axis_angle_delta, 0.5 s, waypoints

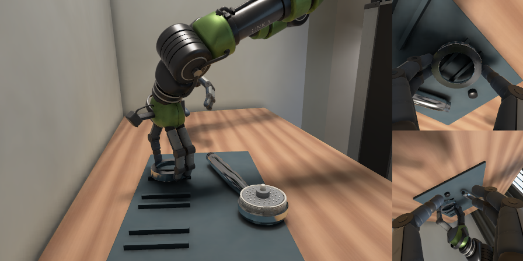R 530 -4 112, -10 63 -77, -88 31 36, 45, tips 0 -31 145, 12 31 147, -12 31 147. L 630 190 35, 1 1 -100, 44 -90 0, 74, tips 0 45 145, 12 -46 146, -12 -46 146. Camera 671 728 268, -18 -94 -29, -98 19 -4

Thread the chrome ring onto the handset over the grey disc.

right position: 0.0 8.3 -1.1; rotation: -0.46 -0.57 0.68 18.4; gripper: 4.4; thumb: 0.0 0.0 0.0; index: 0.0 -0.1 -0.1; middle: 0.0 -0.1 -0.1
left position: -2.6 3.5 4.5; rotation: -0.02 -0.01 1.00 19.1; gripper: 5.9; thumb: 0.0 -1.8 -0.2; index: 0.0 1.5 -0.1; middle: 0.0 1.5 -0.1
